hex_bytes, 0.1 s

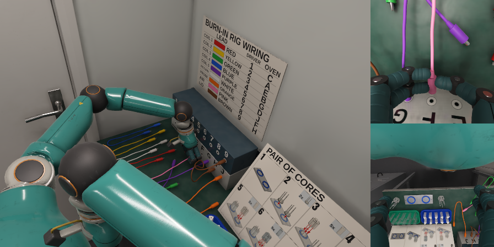R -108 514 231, 0 100 0, -52 0 85, 126, tips 0 -75 146, 12 74 147, -12 74 147. L 71 801 736, 20 98 -4, -46 13 88, 5, tips 0 12 128, 12 -10 129, -12 -11 130. Base. Camera 840, 4 64 76, 100 -6 0

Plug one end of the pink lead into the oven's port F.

8008008008008008000008008008008008008008008008007F580080C80E7FC801FFF800800800800800800800800800800800800
